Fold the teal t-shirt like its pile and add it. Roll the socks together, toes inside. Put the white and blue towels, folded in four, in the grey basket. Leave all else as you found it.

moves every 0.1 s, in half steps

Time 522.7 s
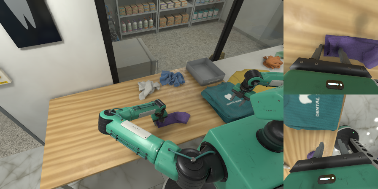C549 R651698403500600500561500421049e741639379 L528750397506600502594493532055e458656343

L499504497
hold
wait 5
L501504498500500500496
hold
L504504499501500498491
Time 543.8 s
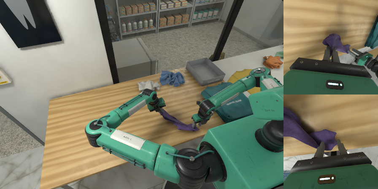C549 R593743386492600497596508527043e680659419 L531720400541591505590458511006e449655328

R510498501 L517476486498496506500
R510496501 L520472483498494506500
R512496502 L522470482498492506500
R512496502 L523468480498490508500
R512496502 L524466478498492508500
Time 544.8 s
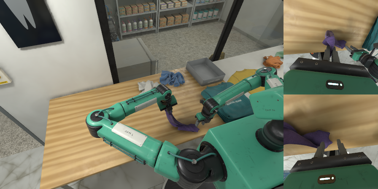C549 R599742388492600497596509527043e687657418 L543704390528596507592471526006e451644334

R512496502 L524472478498490506500
R511496504499500502500 L524472476498490508500
R512496502 L524472476496488507500
R512494502499500502500 L524474476496486507500
R512494502499500502500 L525474474496486507500
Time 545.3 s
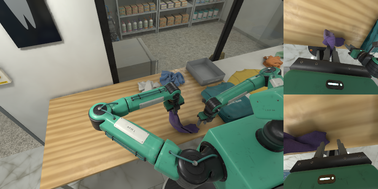C549 R602741389490600497596510527043e691656417 L549697384521598507590478537006e454639339

R511496499499500502500 L526474472496486507500
R511496499499500502500 L525474474496486507500
R512494502501500504500 L525476474496486507500
R512494502 L526474472498486508500
R512494502499500502500 L526476471498488508500
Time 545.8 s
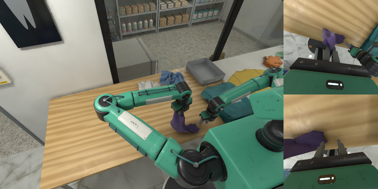C549 R605740390488599497595512527043e697655415 L556691378513599507586485549006e460633346

R512494502499500502500 L526476472496488507500e525470527
R510496501499500502500 L522480476496488505500
R508496501499500502500 L519482479496490505500
R506496500 L514486481497492503500
L510490488499494502500
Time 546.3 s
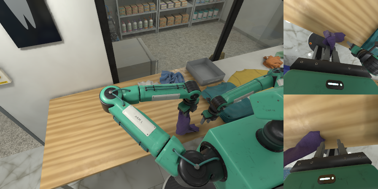C549 R608739390486599496595514527043e701655413 L561686372508600505581491558006e466626352

R501498498 L505496491
hold
hold
hold
R501498498
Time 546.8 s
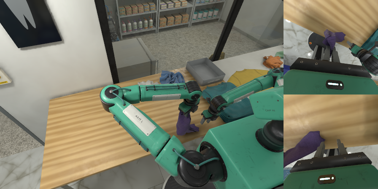C549 R608739390486599496595514527043e701654413 L562686372508600505581491558006e467626353

hold
hold
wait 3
R490498497500496500500
R479498493501492498504
R469498492501488498500
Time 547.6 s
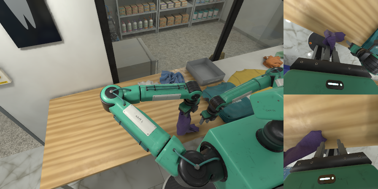C549 R605739390487599496594513531047e698655414 L562686372508600505581491558006e467626353

R463500492501486496508
R459500491503482497500e436496522
R457500489503478497504
R463502490502476494500
R469504492502478494500 L501498498
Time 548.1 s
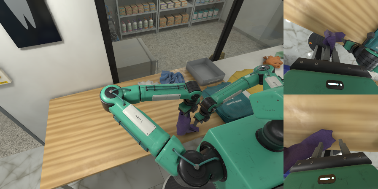C549 R594739388493600496587509549055e682654420 L562686372508600505581491558006e467626353

R479506493501482496500
R487512494501486498500
R494522494
R495528494
R499526496
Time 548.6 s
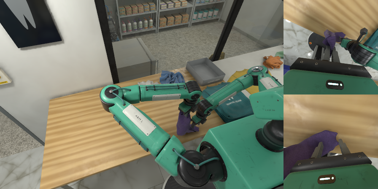C549 R591745387494600496583507556055e676657421 L562686372508600505581491558006e467626353

R501520498
R501510498
hold
hold
R501498498
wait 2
R501500498
R501504498
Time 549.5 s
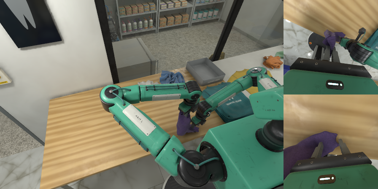C549 R591747387494600496583507555055e675659420 L562686372508600505581491558006e467626353

R501508498
R501508498
R501508498
R501506498
R499504497
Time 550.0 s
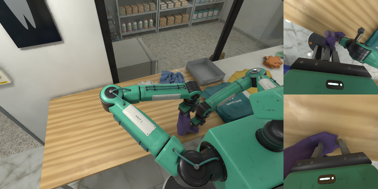C549 R591749387494600496583507555055e675660420 L562686372508600505581491558006e467626353

R499504497
R501504498
hold
R501504498
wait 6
R501504496501500498497
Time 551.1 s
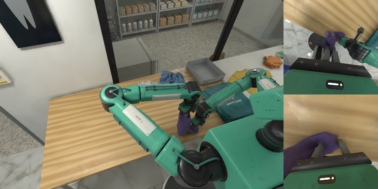C549 R591750387494600496583508555055e675661420 L562686372508600505581491558006e467626353

R499504496
R497504495501500498493
R497504495
R499504496501500498494
R497504495
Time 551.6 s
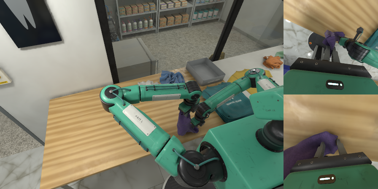C549 R590750386494600496583508555041e674661420 L562686372508600505581491558006e467626353

R497504495501500498494
hold
R499504496500500500495
R497504495
R497504495501500498495
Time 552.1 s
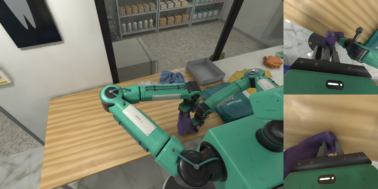C549 R589750385493600496583508555030e673661420 L562686372508600505581491558006e467626353

R497504495
R499504496501500498495
R497504495
R497504497501500498495
R497504495
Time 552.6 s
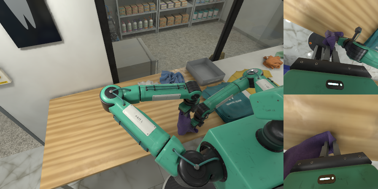C549 R588750384494600496583507556016e671662421 L562686372508600505581491558006e467626353

R499504496500500500494
R497504495
R497504497501500498497
R497504497
R497504497
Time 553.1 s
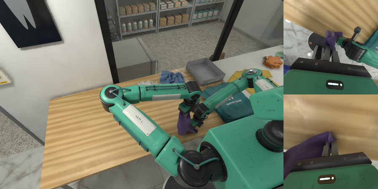C549 R587750384494600496583507556007e670662421 L562686372508600505581491558006e467626353

R497504495
R497504495
hold
hold
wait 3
R503498499500502500500 L493500502499500502500
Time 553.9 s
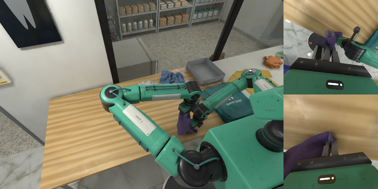C549 R586750383494600496583507556007e669662421 L562686372508600505581491558006e467626353

R502492501500504500500 L484502505
R503484503501508498500 L475504507499502502500
R505474504501510498500 L467506511499504502500
R505468506501510496500 L459508516499504504500
R506466508501512496500 L456510520499504504500
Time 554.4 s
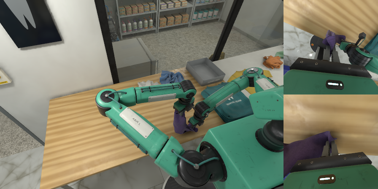C549 R587745385496600497587505549007e670659421 L554688375506600504582493556006e462628348

R505464510503514499500 L455510522499504504500
R507466513503514497500 L457512524498506506500
R507468513501514496500 L461512525498506506500
R506470514501514496500 L462512526499504504500
R506472514501512496500 L468512528499504504500
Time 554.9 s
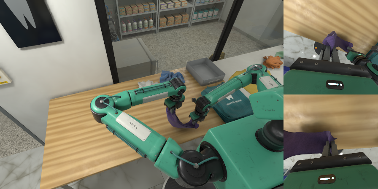C549 R588736388498600499593502538006e672654422 L542691382502600501585497552006e457631342

R508474515501512498500 L476512530499504504500
R508478515503516499500 L481512534499504504500e506502508
R506480514503518499500 L487514536499504504500e505500510
R505480516501520498500 L488514538499504502500
R507480519500520500500 L490514539500504500500
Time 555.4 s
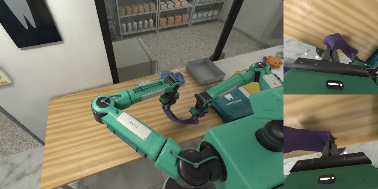C549 R590730392500600500597500525006e675650421 L537695391500600500587500549006e458632344

R506482521500520500500 L489516541500504500500
R504482522500522500500 L487516542502504501500
R503484524500522500500 L487516542502504501500
R505484525500522500500 L487516542500504500500
R505484525500522500490 L489518543500504500500
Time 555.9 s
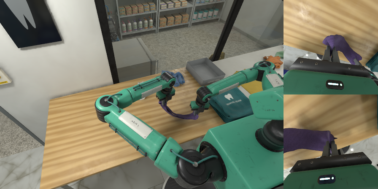C549 R591725400500600500600500503006e679648421 L533700404500600499589500545006e460636347

R504484527502520501500 L488518544
R504486528502520501500 L488518544502504501500e514504517
R504486528500522500500e509488499 L489518543e517508520
R506486529500522500500 L489516543502504501500e514512517
R505488531500522500500 L487518542500504500500
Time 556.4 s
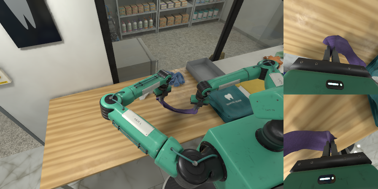C549 R592721408500600500598500483005e682645420 L529705417500600500591500542006e464638352

R505490531500522500500 L487518540500504500500
R502488532502522501500 L489518541502504501500
R505490531502520501500 L490518539502504501500
R506492533500522500500 L490518539500504500500
R506492540500526500500 L495516542500504500500
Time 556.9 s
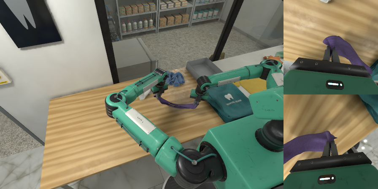C549 R593719417500600500593500463005e685645420 L526711428500600499592500539006e469642356

R507492544500528500500 L502518547502506501500
R508494547502530501500 L508518547502508501500e536508532
R509494545502530501500 L511518543502506501500
R507498530500526500500 L510520528502506501500
R503504511500520500500 L505526510
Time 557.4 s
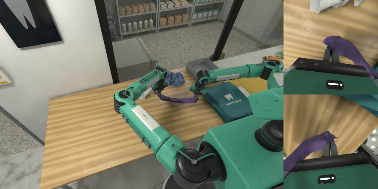C549 R595718429499600500580500439005e687645419 L528717440500600500594500533006e477645364

R497522489503512499500e489508503 L499534489500502500500
R496538473e489514503 L496540473
R494540465500500500500 L494536465
R494532460 L494528460
R494520454 L493518456
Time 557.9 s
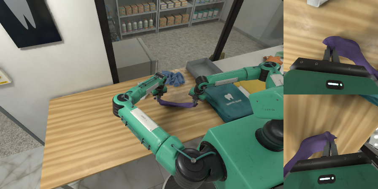C549 R594727423500600500576500435005e685649419 L527726434500600500595500532006e474649361

R493514450 L493512450
R491510449 L492508447
R493510450 L491510449
R494514452 L494514454
R494518460 L494518460
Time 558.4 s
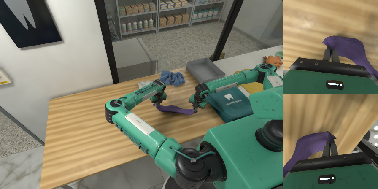C549 R592731410500600500576500435005e682652420 L525730421500600500595500532006e466651353

R495524469 L496524467
R497526476 L497526476
R499522483 L499522483e499506497
R500514487 L500516487
R501506492 L500506494
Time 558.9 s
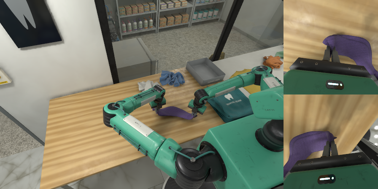C549 R591737405500600500576500435005e679656420 L524736415500600500595500532006e464653350

R501502496
hold
hold
hold
R501502496 L501502496
R499506496 L500506494
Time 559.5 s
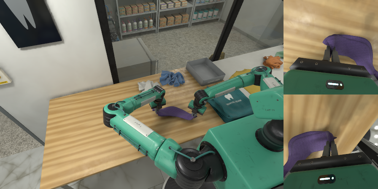C549 R591738404500600500576500435005e679657420 L524737415500600500595500532006e464653350

R500510494 L501510492
R501514492 L499514491
R499518489e491506501 L499518489
R500520487 L500520487502500501500
R500520487 L498522487
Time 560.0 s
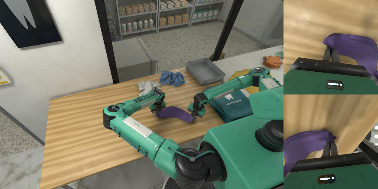C549 R591742402500600500576500435005e678659420 L523742413500600500595500532006e463656349

R500520487 L498520487
R499518489 L499518489
R499516489 L501516492500502500500
R499510491 L500512494
R499506496 L500508494
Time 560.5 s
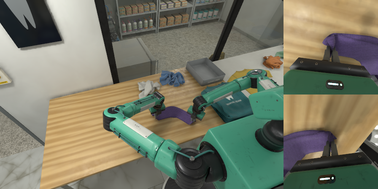C549 R590747399500600500576500435005e676662420 L523747410500600500595500532006e463659348

hold
R501500498
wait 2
L497498497500500500503
L495498496500500500510
L493498496
